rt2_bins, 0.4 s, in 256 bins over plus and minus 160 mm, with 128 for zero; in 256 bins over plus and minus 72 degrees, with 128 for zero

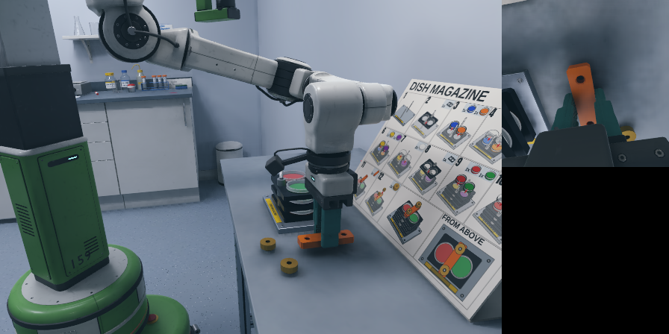R 758 -7 28, 0 0 -100, 63 -78 0, 25. Base. Camera 922 -524 333, -49 81 -31, 86 50 -4

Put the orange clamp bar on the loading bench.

0 128 128 119 128 128 128 212 128 128 128
